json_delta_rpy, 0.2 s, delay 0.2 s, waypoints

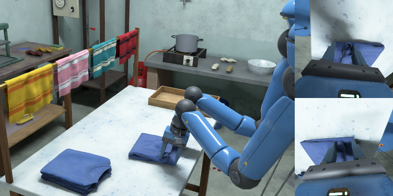R 462 -192 33, 20 1 -98, -98 -6 -20, 47. L 462 -43 34, 20 1 -98, 98 6 20, 51. Base. Camera 219 1045 759, 28 -88 -39, -95 -32 5

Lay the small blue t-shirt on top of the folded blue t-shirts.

{"right": {"position": {"x": -13.0, "y": -1.1, "z": -2.4}, "rotation": {"roll": 0.0, "pitch": 1.3, "yaw": 0.0}}, "left": {"position": {"x": -12.7, "y": -10.4, "z": -2.8}, "rotation": {"roll": 0.0, "pitch": 2.2, "yaw": 0.0}}, "base": {"forward": -0.1, "left": 0.1, "turn_left": 0.0}}
